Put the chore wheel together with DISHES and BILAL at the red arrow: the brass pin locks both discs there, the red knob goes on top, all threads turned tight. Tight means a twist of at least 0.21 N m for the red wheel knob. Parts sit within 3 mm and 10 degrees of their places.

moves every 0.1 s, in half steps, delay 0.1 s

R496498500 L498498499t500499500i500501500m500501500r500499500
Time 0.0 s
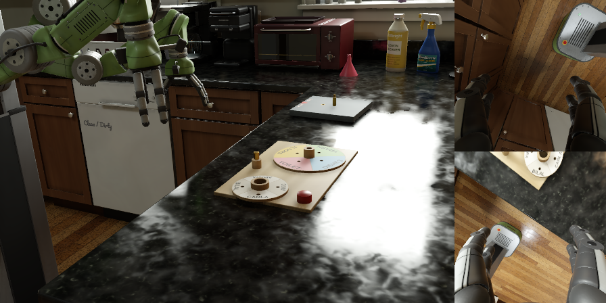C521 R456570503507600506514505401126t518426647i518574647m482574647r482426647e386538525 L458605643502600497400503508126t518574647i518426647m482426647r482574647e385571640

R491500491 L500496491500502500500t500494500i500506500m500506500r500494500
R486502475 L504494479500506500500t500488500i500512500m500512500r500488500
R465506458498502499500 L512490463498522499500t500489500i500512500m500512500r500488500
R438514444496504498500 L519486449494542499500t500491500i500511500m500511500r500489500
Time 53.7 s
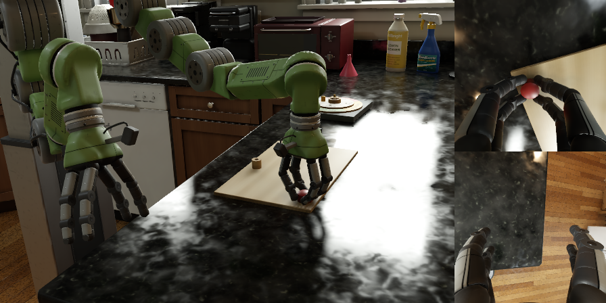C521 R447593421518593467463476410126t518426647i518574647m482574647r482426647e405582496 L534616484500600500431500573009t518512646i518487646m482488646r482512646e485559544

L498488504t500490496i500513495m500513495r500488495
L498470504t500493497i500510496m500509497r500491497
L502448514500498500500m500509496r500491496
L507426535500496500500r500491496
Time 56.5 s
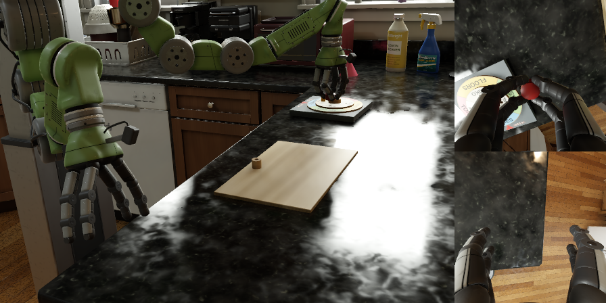C521 R447593421518593467463476410126t518426647i518574647m482574647r482426647e405582495 L574598620499600499418499443003t519509645i518490645m482491645r482510645e502563610

L532498610501480498500
L531500607501486498500
L525504593
L519508573502498496500
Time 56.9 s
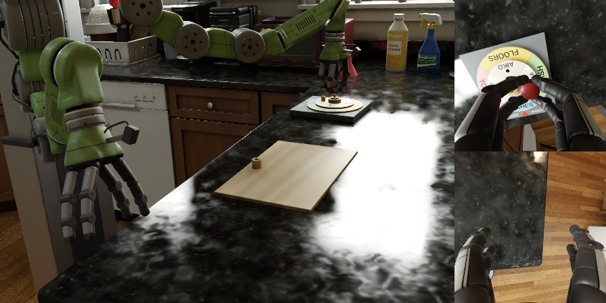C521 R447593422518593467463476410126t518426647i518574647m482574647r482426647e405582495 L581599643499600499427498432003t519509645i518490645m482491645r482510645e509558623

L512510547
L507508526
L502506510
Lt499494497i500511495m500510495r500488495
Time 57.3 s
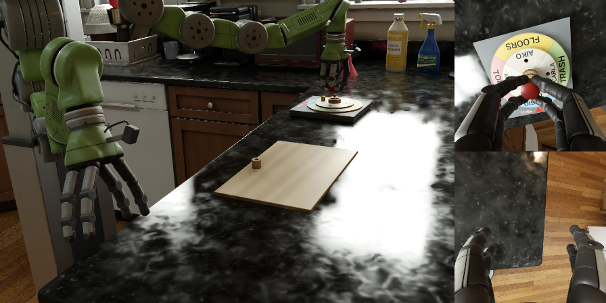C521 R447593422518593467463476410126t518426647i518574647m482574647r482426647e405582495 L584601653500600499427499432003t519509645i518490645m482491645r482510645e512552629

Lt499495498i500508497m500508497r500491496
hold
hold
hold
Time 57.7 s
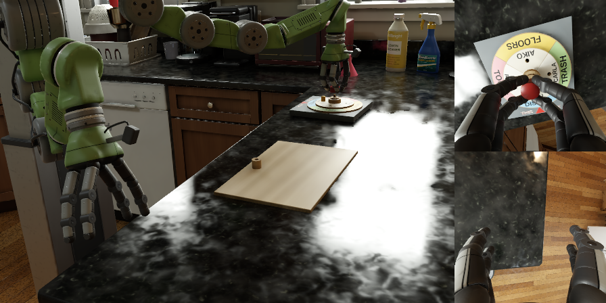C521 R447593422518593467463476410126t518426647i518574647m482574647r482426647e405582495 L584602653500600500427500432004t519510645i518489645m482490645r482510645e512552629

hold
hold
L496496496
L495496493
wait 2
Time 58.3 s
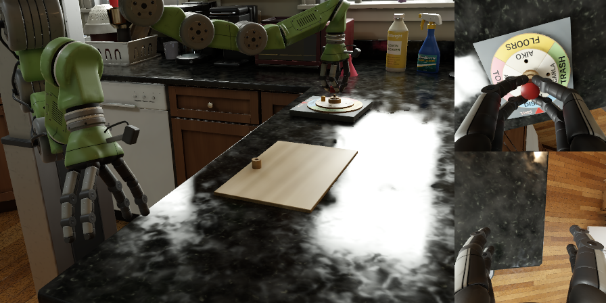C521 R447593422518593467463476410126t518426647i518574647m482574647r482426647e405582495 L584601652500600500427500432004t519510645i518489645m482490645r482510645e512553629

hold
L497504496
L496512494
L496514496
L496510498
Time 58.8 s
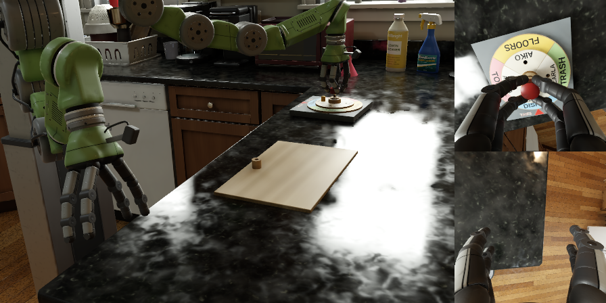C521 R447593422518593467463476410126t518426647i518574647m482574647r482426647e405582495 L584603651500600500427500432004t519510645i518489645m482490645r482510645e511554628

L496506498
Lt499494497i501511495m501510495r501489495
Li501510496m501510496r501490496
Lt499493497i501512495m501511495r501488495
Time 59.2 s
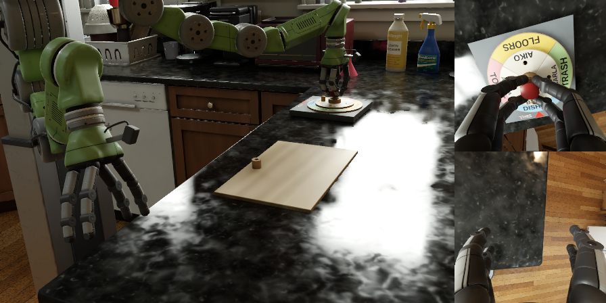C521 R447593422518593467463476410126t518426647i518574647m482574647r482426647e405582495 L584605652500600500427500432004t519509645i518489645m482490645r482510645e511555628

Lt499492496i501513494m501513494r501487494
Li501514494m501514494r501486494
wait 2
L497498496500538500500
L497498496500576500500
L497498496500600500500
